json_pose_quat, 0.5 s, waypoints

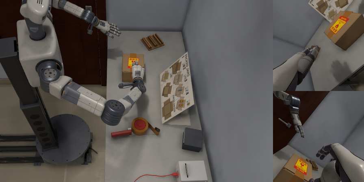R 565 -46 232, 19 64 -74, 21 71 67, 62, tips 15 8 125, 24 85 126, 6 85 126, -10 40 66, -21 39 60. L 457 331 217, 8 26 -96, -96 28 0, 30, tips 55 -104 74, 27 -144 96, 4 -154 102, -17 -145 98, -40 -123 85. Base. Camera 172 -1073 1550, 22 54 -81, 95 -29 7
{"right": {"position": [0.565, -0.046, 0.232], "rotation": [0.050, 0.131, 0.924, 0.355], "gripper": 0.062, "thumb": [0.015, 0.008, 0.125], "index": [0.024, 0.085, 0.126], "middle": [0.006, 0.085, 0.126], "ring": [-0.010, 0.040, 0.066], "little": [-0.021, 0.039, 0.060]}, "left": {"position": [0.457, 0.331, 0.217], "rotation": [0.110, -0.594, 0.793, 0.082], "gripper": 0.030, "thumb": [0.055, -0.104, 0.074], "index": [0.027, -0.144, 0.096], "middle": [0.004, -0.154, 0.102], "ring": [-0.017, -0.145, 0.098], "little": [-0.040, -0.123, 0.085]}, "base": [0.000, 0.000, 0.000]}

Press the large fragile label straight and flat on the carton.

{"right": {"position": [0.564, -0.045, 0.232], "rotation": [0.051, 0.131, 0.924, 0.356], "thumb": [0.015, 0.008, 0.124], "index": [0.024, 0.084, 0.126], "middle": [0.006, 0.085, 0.125], "little": [-0.021, 0.039, 0.059]}, "left": {"thumb": [0.056, -0.104, 0.074], "index": [0.026, -0.144, 0.097], "middle": [0.004, -0.153, 0.102], "ring": [-0.017, -0.145, 0.097]}}
